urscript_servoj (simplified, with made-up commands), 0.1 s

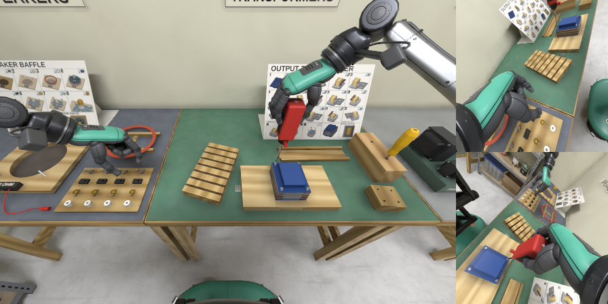R joints 78 51 -56 94 108 -87 -46, 477 -160 258, -1 0 -100, 0 100 0, 36, tips 15 22 124, 20 73 125, 4 73 125, -12 66 122, -28 67 109. L joints 9 57 8 121 85 -83 -14, 402 264 165, -12 -12 -99, -71 70 1, 26, tips 15 -18 125, 15 -75 126, 6 -43 74, -10 -40 66, -22 -39 60. Torso joints 281. Base. Head 0 42. Camera 121 0 516, 68 0 -73, 0 -100 0
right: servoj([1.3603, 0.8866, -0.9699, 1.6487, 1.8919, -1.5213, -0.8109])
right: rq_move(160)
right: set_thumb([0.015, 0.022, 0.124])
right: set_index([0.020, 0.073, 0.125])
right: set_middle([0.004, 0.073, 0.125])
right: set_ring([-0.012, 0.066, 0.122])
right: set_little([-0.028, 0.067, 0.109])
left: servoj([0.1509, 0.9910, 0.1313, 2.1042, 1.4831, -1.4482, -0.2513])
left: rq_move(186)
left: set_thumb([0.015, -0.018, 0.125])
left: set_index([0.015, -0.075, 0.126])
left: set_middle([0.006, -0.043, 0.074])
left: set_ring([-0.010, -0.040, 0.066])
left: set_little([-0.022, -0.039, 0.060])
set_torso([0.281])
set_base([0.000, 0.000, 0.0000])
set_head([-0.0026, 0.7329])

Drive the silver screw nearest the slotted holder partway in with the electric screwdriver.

right: servoj([1.3545, 0.8856, -0.9749, 1.6512, 1.8814, -1.5182, -0.8120])
right: rq_move(199)
right: set_thumb([0.017, 0.054, 0.113])
right: set_index([0.020, 0.052, 0.119])
right: set_middle([0.005, 0.060, 0.121])
left: servoj([0.1490, 0.9909, 0.1332, 2.1049, 1.4834, -1.4481, -0.2519])
left: set_little([-0.021, -0.039, 0.060])
set_base([0.000, 0.000, -0.0002])
